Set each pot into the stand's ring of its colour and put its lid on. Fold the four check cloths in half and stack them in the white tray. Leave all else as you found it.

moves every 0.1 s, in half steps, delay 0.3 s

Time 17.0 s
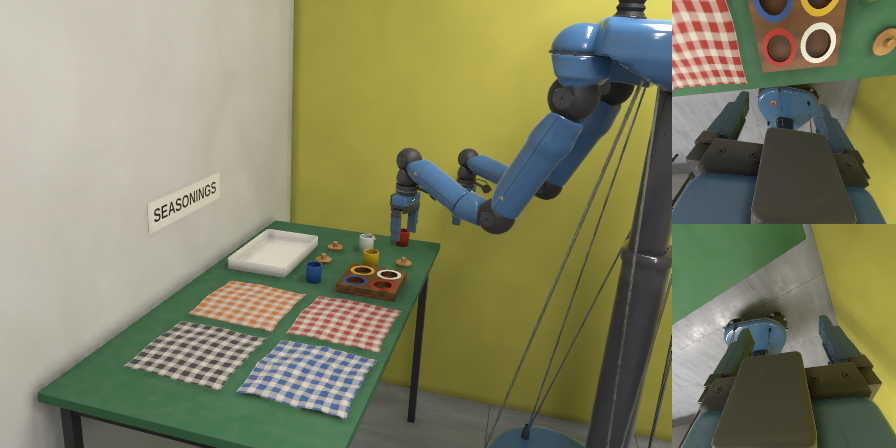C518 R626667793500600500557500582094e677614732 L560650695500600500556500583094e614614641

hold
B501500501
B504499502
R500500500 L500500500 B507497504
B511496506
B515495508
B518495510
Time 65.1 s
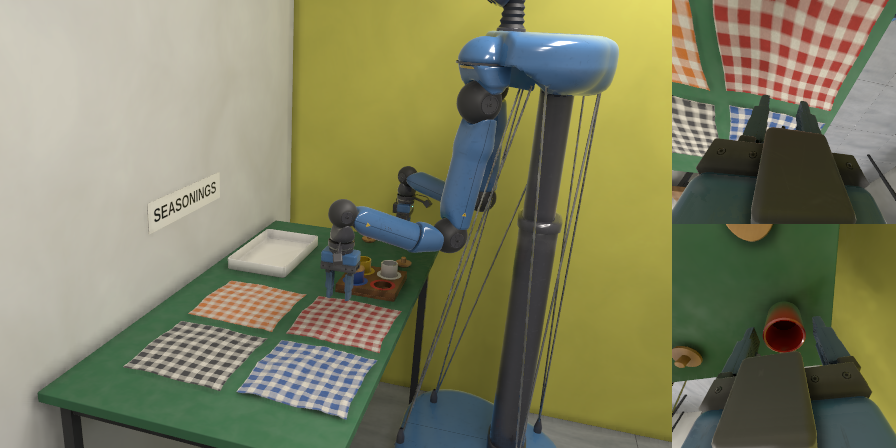C518 R575689811500600500530500595071e631633754 L511671628500600500596500471040e586632651

hold
R500498500500500500493
hold
R500500500500500500493
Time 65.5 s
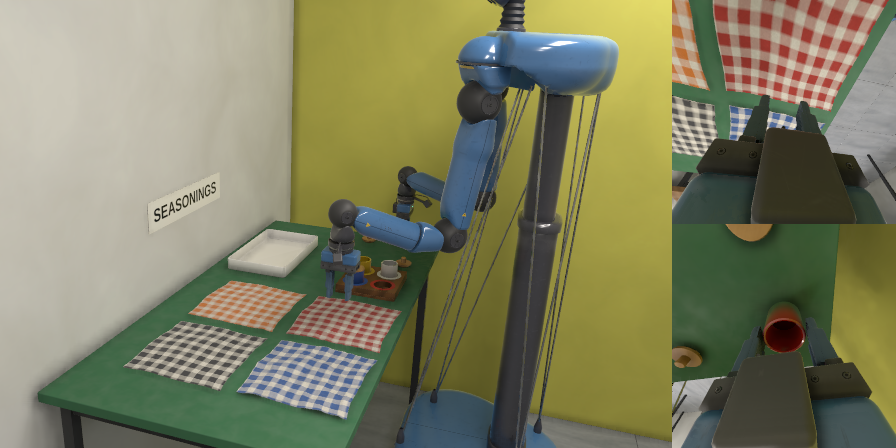C518 R575689811500600500530500595059e631633754 L511671628500600500596500471040e586632651

hold
hold
hold
R500486500
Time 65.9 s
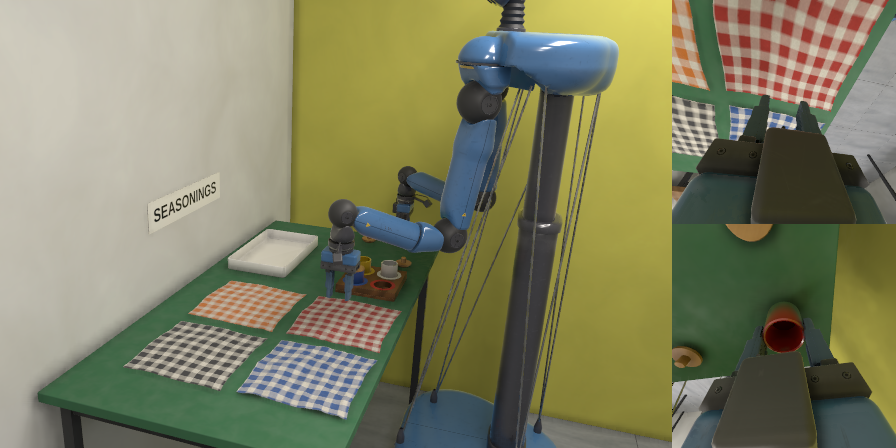C518 R575689811500600500530500595053e631633754 L511671628500600500596500471040e586632651

R500470498
R496448485
R493434467
R489450442500498500500
R484474423
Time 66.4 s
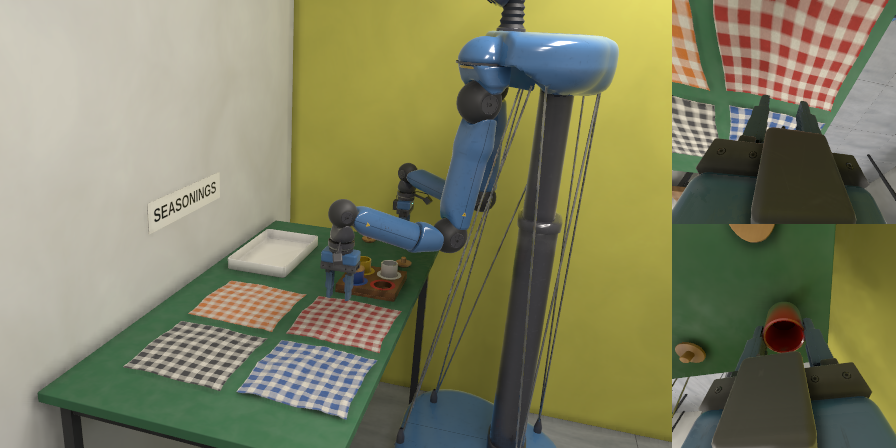C518 R575685810500600500530500595053e631633754 L511671628500600500596500471040e586632651

R481486414500500500500
R481490412
R479492412
R479492412
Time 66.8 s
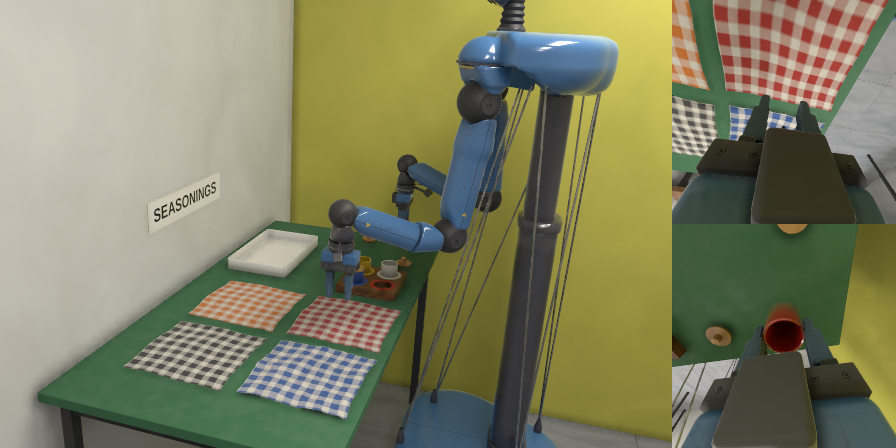C518 R571675794500600501529499596053e637632752 L511671628500600500596500471040e586632651

R481490412
R481490412
R479490412
R479490412
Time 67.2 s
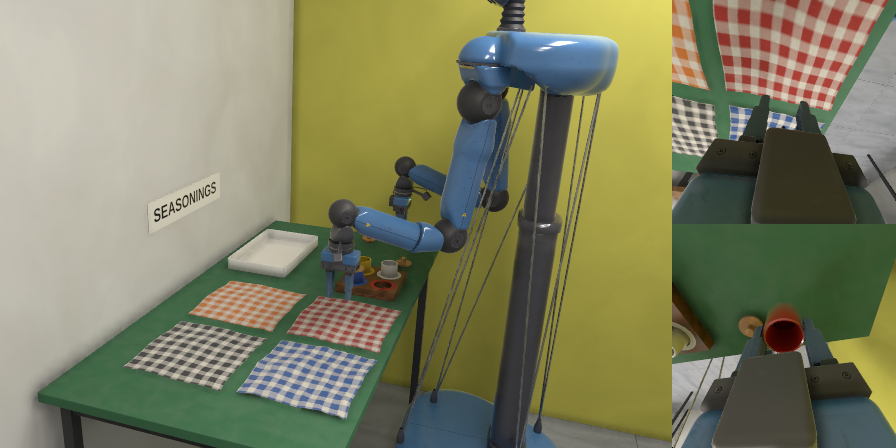C518 R567673777500600501529499596053e641632752 L511671628500600500596500471040e586632651

R479490412
R479490412
R479492412
R477494411
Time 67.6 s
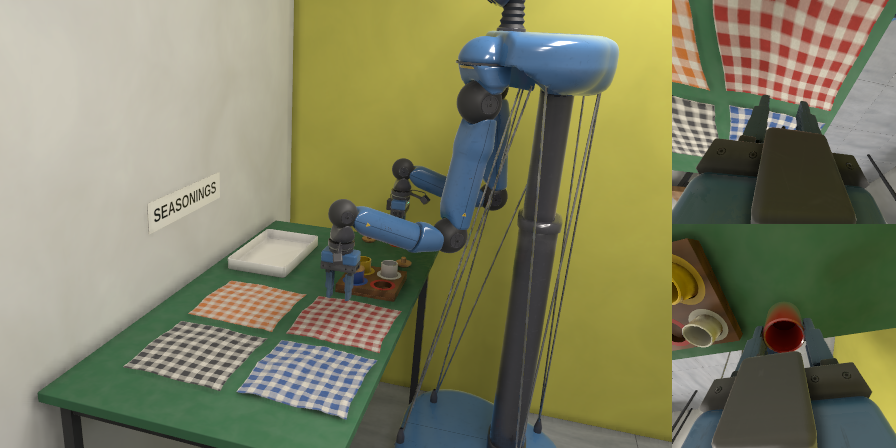C518 R563671758500600501529499596053e641632757 L511671628500600500596500471040e586632651

R477496411
R475498411
R475500413
R475500413
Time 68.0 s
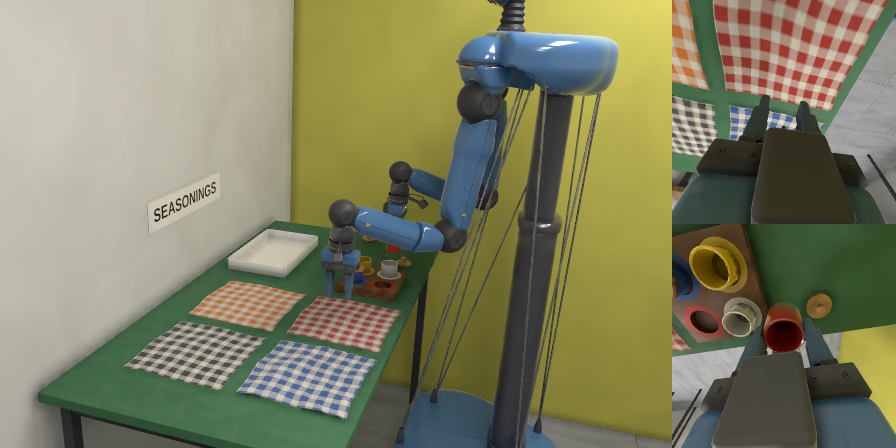C518 R559669738500600501529499596053e634633758 L511671628500600500596500471040e586632651

R475500411
R475500411
R475500413
R476506417
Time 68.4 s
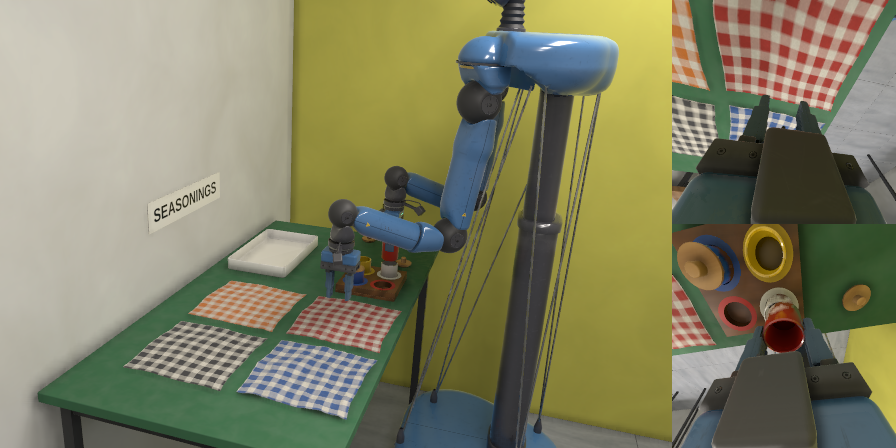C518 R553669717500600501529499596053e621633753 L511671628500600500596500471040e586632651

R483534439
R491560464
R496556487
R498538498
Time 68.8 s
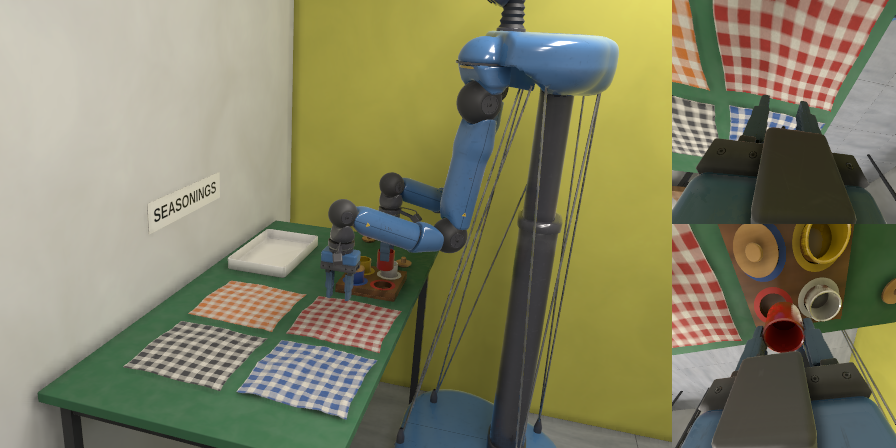C518 R549671701500600501529499596053e613631746 L511671628500600500596500471040e586632651

R502518502
hold
R500500500
hold
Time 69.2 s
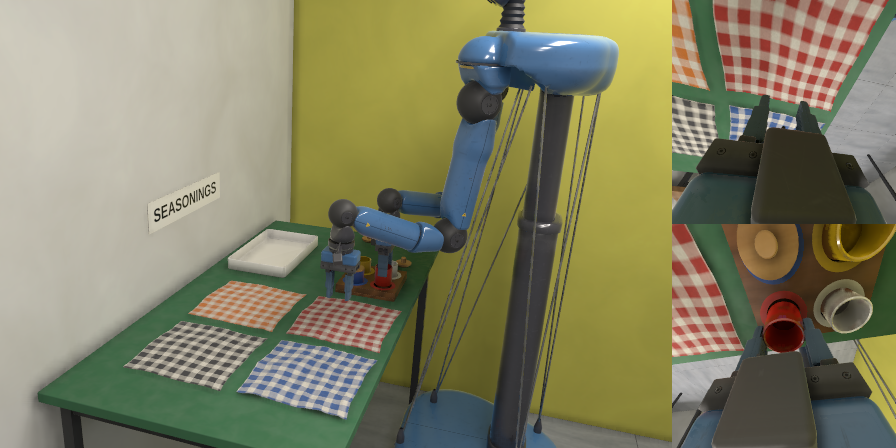C518 R548682698500600500529500596053e612631745 L511671628500600500596500471040e586632651

hold
R500502500
R500506500
R500510500
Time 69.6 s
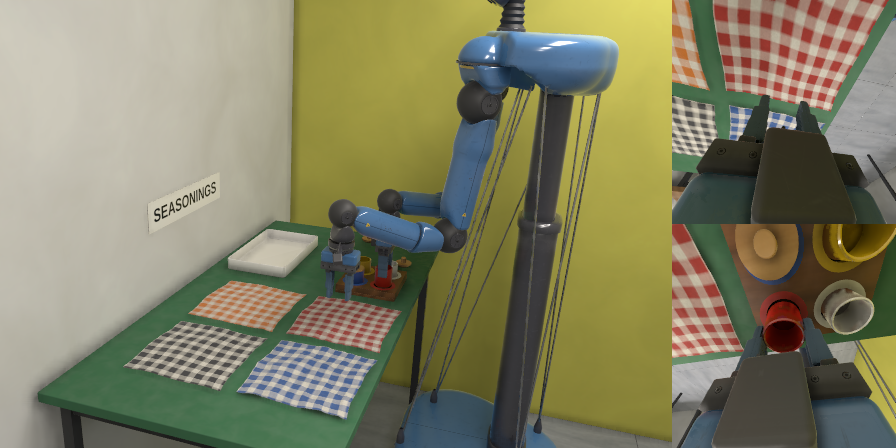C518 R548682698500600500529500596053e612631745 L511671628500600500596500471040e586632651

R500514500
R500516500
R500514500
R500510500
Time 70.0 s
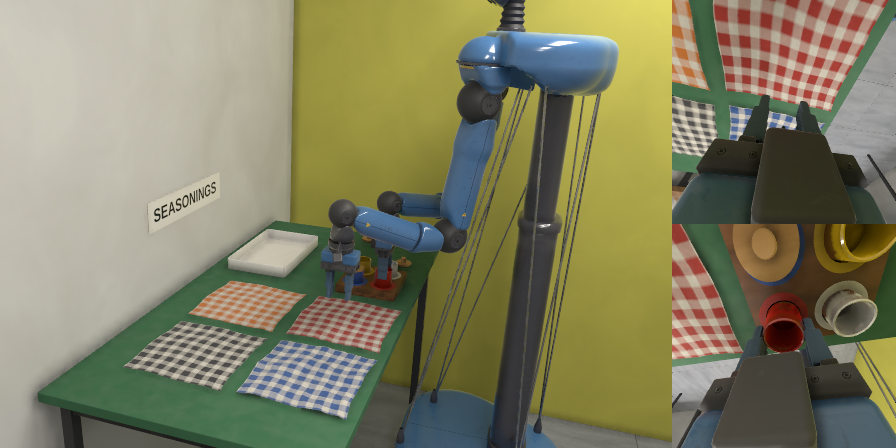C518 R548684698500600500529500596053e612631745 L511671628500600500596500471040e586632651

R500508500
hold
hold
R500502500500500500519
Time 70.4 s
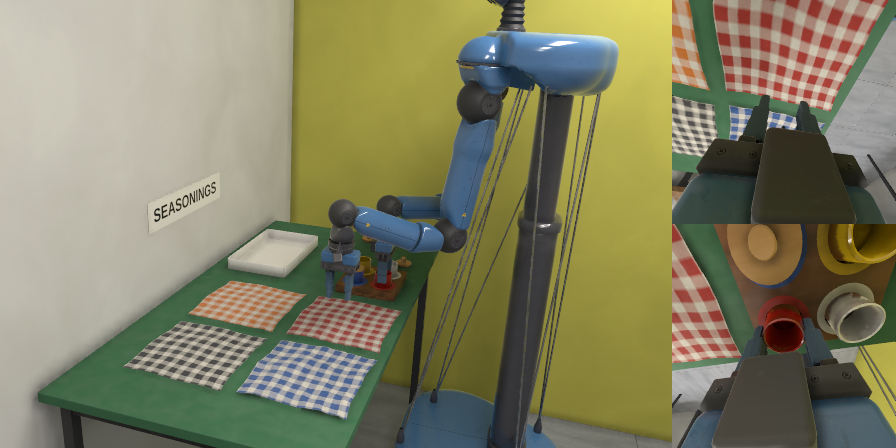C518 R548687697500600500529500596053e612631745 L511671628500600500596500471040e586632651

hold
hold
hold
hold
hold
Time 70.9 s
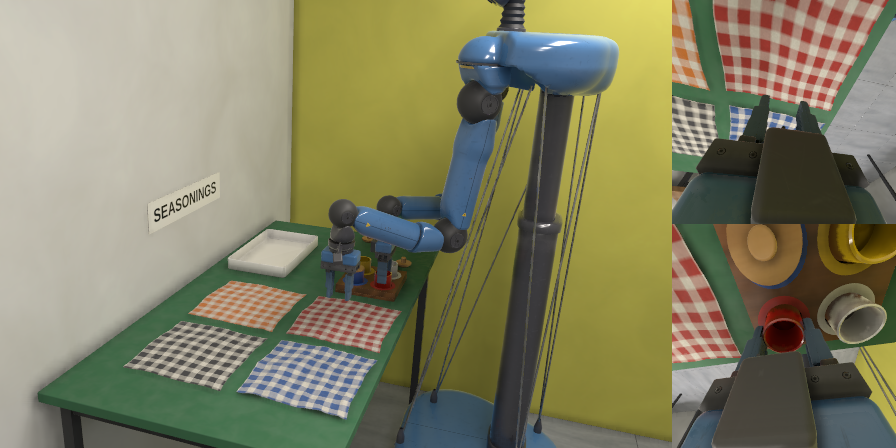C518 R548687698500600500529500596053e612631745 L512671628500600500596500471040e586632651

hold
hold
R500488500
R502472500
R503448505
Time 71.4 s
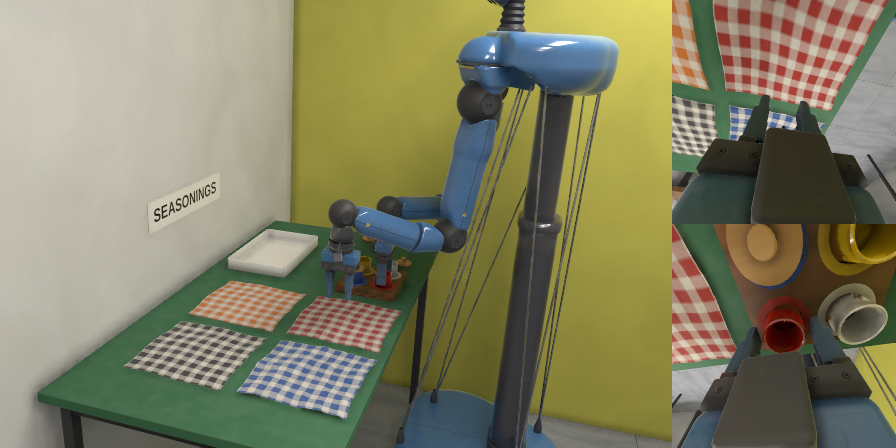C518 R548687697500600500529500596072e612631745 L511671628500600500596500471040e586632651

R506434513500500498496
R514450539
R522478564500500500492
R528496577
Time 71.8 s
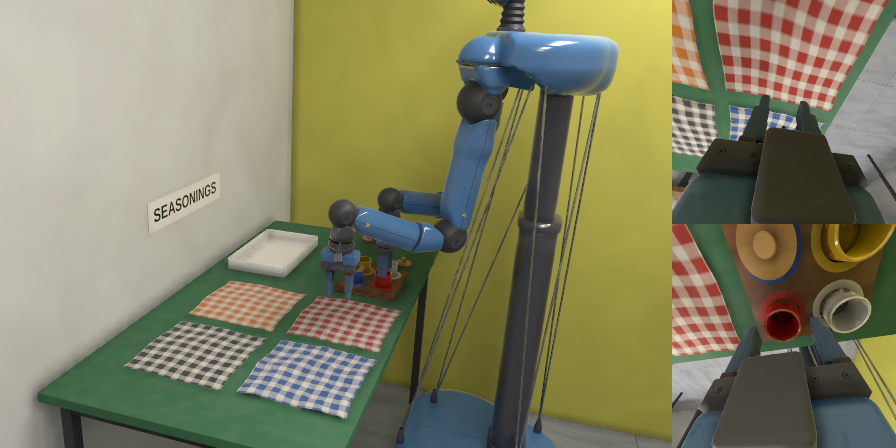C518 R548679698500600500529500596072e612631745 L511671628500600500596500471040e586632651

R530500580
R530502580500500500496
R528504577500500500492
R529504575
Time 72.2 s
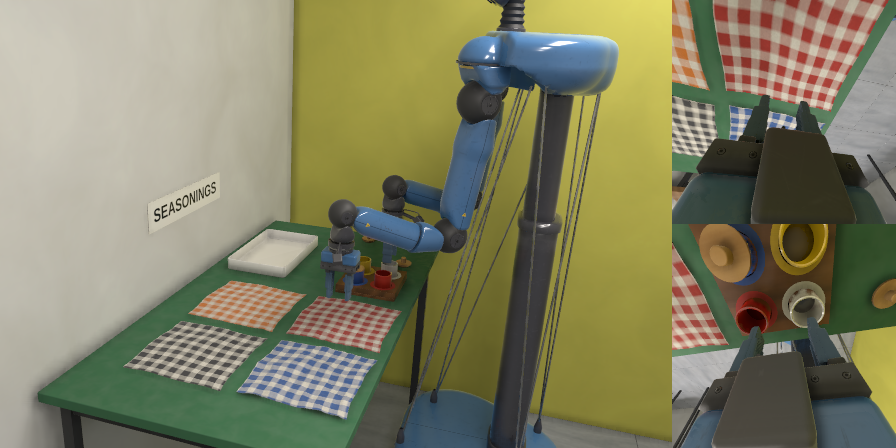C518 R554674714500600499529501596064e622633753 L511671628500600500596500471040e586632651

R530506578502500500496
R530510578
R531512576502500500497
R531516576
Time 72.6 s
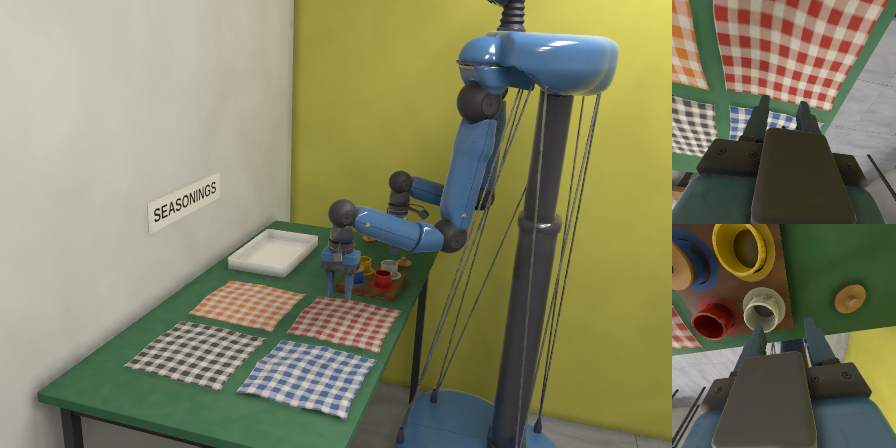C518 R560675732500600499529501596052e634633759 L511671628500600500596500471040e586632651

R531522574502500498495
R530530567
R527536559
R517534537
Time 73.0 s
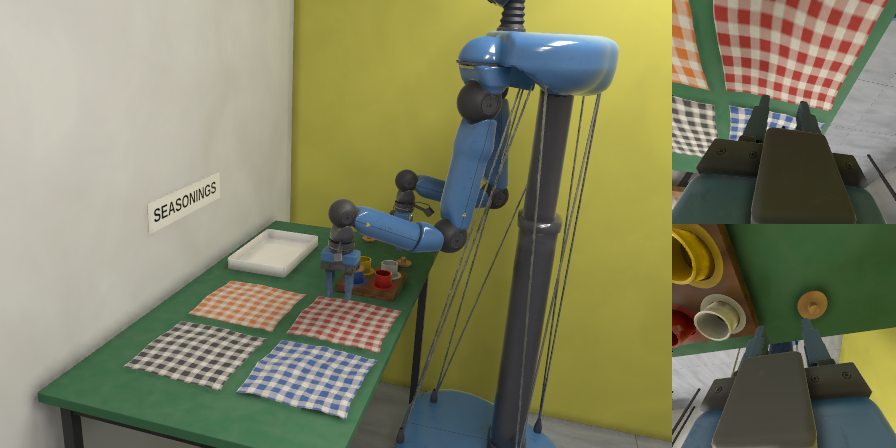C518 R567679749500600499529500596044e645631759 L511671628500600500596500471040e586632651

R506528513
R502516502
hold
hold
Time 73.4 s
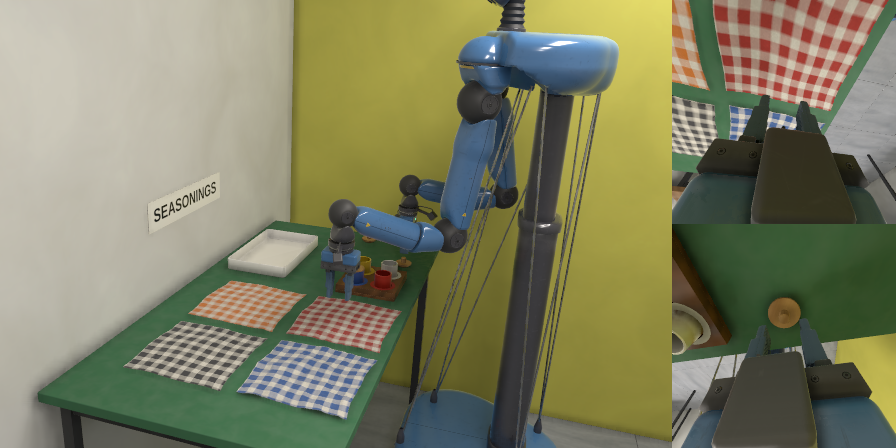C518 R571685757501600500529500596044e650630757 L512671628500600500596500471040e586632651

R500506500500500500497
R500514500500500500494
R498522500
R498526500500502502500
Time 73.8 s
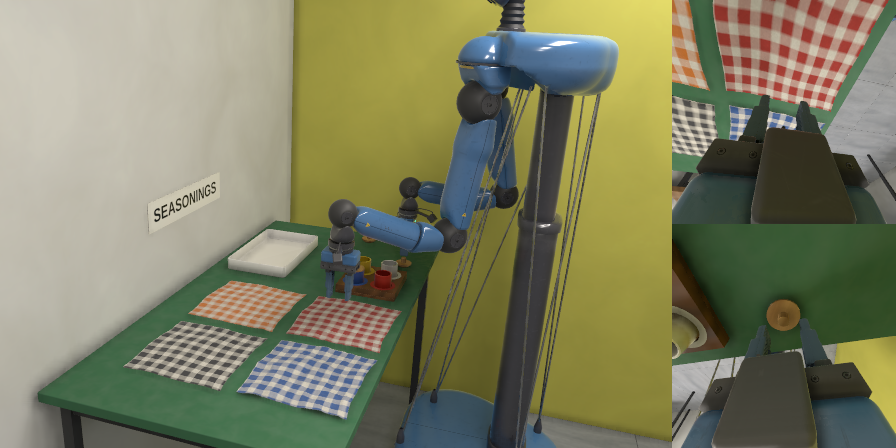C518 R571687757501600500529500596044e651630757 L511671628500600500596500471040e586632651

R500522498
R500516498
R500508500
hold
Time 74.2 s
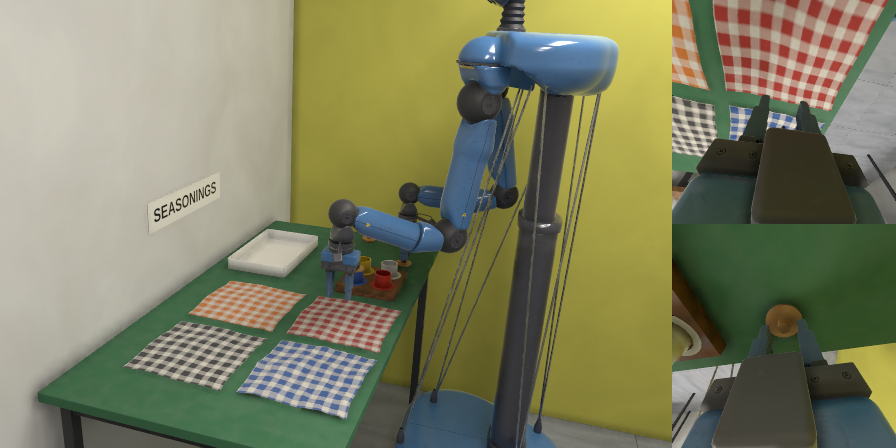C518 R571692757500600500530500595038e651630757 L511671628500600500596500471040e586632651

hold
R500500500500500500493
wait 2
R500498500500500500493
hold
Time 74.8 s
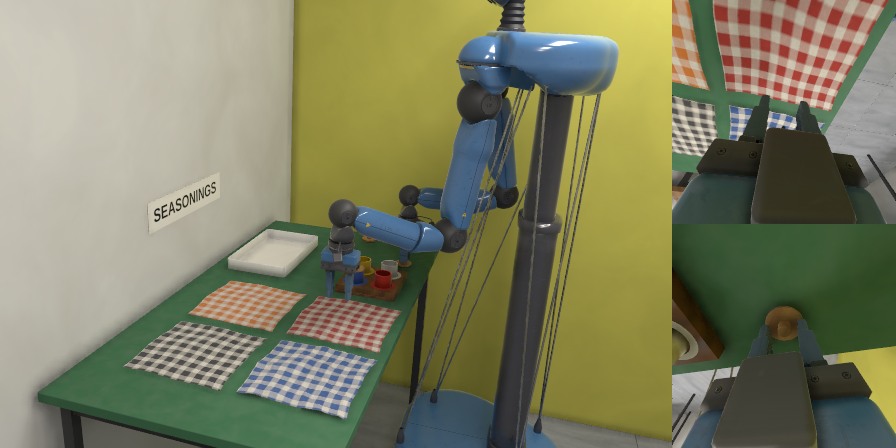C518 R571694757500600500530500595038e651630757 L511671628500600500596500471040e586632651

R500500500500500500493
hold
R500500500500500500493
hold
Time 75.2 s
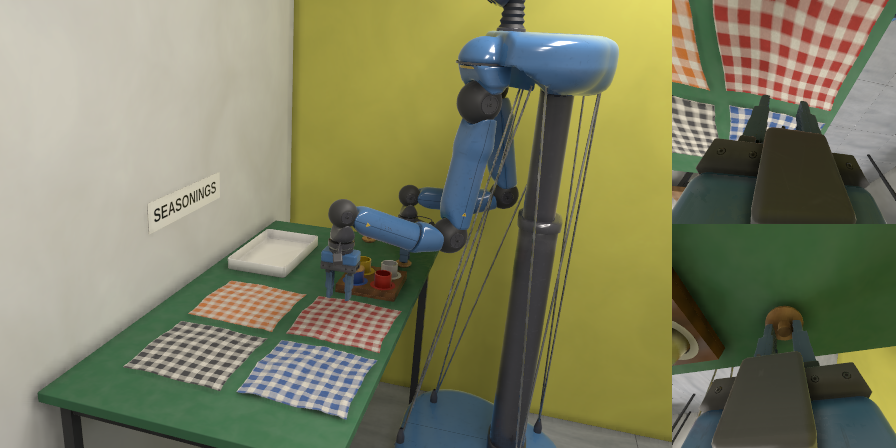C518 R571693757500600500530500595026e651630757 L511671628500600500596500471040e586632651

hold
hold
R500500500500500500493
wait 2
R500488500
R500472498
R497450493500498500500
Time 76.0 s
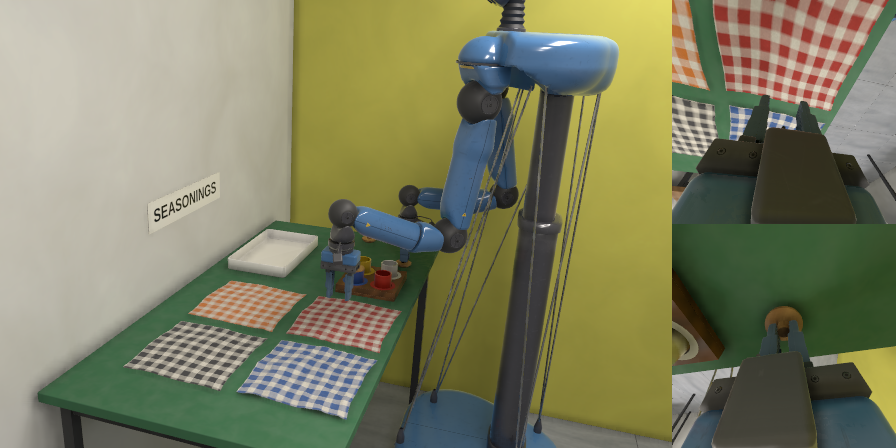C518 R571694757500600500530500595016e651630757 L511671628500600500596500471040e586632651

R494436485
R485438465
R476450448
R471462437
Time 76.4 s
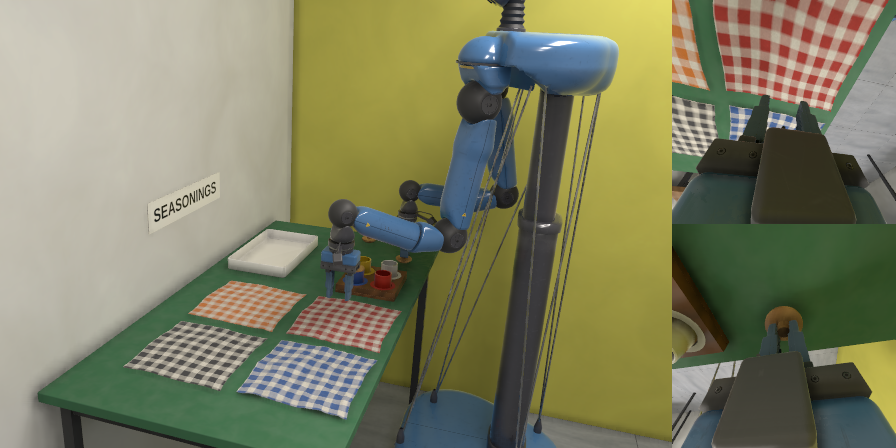C518 R570687757500600500529500596016e651630757 L511671628500600500596500471040e586632651

R470470433
R470478431
R471484429
R471490425
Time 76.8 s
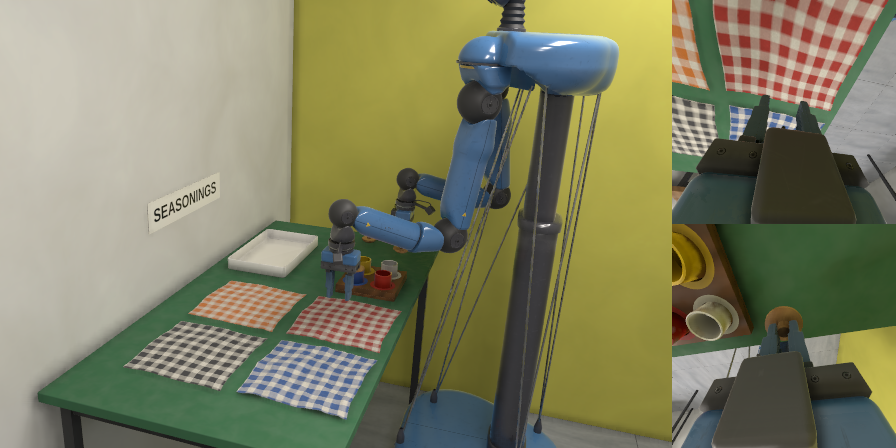C518 R566676746500600501529500596016e643632760 L512671628500600500596500471040e586632651

R473496425
R473498425
R473496425
R473496425
